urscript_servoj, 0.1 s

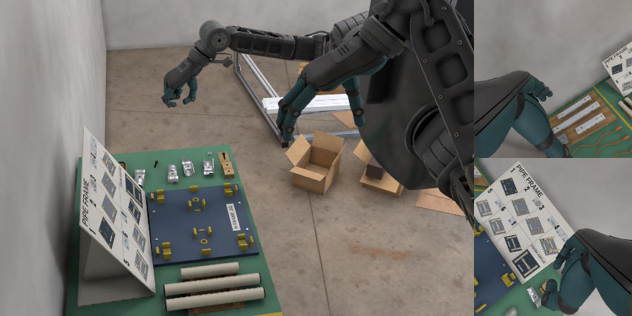R joints -21 57 27 118 66 -66 -14, 455 -457 1069, 9 -10 -99, 92 38 5, 10, tips 18 29 106, 18 65 108, 6 43 75, -10 40 67. L joints 120 71 -56 135 108 -111 66, 293 245 1427, 0 0 -100, -100 0 0, 96, tips 15 12 123, 21 -106 124, 4 -106 125, -13 -107 122. Torso joints 468. Base. Camera 549 905 1848, -16 -80 -58, -98 18 2
servoj([-0.3658, 0.9922, 0.4722, 2.0629, 1.1440, -1.1484, -0.2504]) # right
rq_move(229) # right
set_thumb([0.018, 0.029, 0.106]) # right
set_index([0.018, 0.065, 0.108]) # right
set_middle([0.006, 0.043, 0.075]) # right
set_ring([-0.010, 0.040, 0.067]) # right
servoj([2.0909, 1.2443, -0.9729, 2.3548, 1.8918, -1.9289, 1.1585]) # left
rq_move(0) # left
set_thumb([0.015, 0.012, 0.123]) # left
set_index([0.021, -0.106, 0.124]) # left
set_middle([0.004, -0.106, 0.125]) # left
set_ring([-0.013, -0.107, 0.122]) # left
set_torso([0.468])
set_base([0.000, 0.000, 0.0000])

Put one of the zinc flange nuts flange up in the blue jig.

servoj([-0.4305, 0.8577, 0.6009, 2.0122, 1.1883, -1.2259, -0.4367]) # right
rq_move(228) # right
set_ring([-0.011, 0.040, 0.066]) # right
servoj([2.0905, 1.2449, -0.9732, 2.3562, 1.8917, -1.9282, 1.1590]) # left
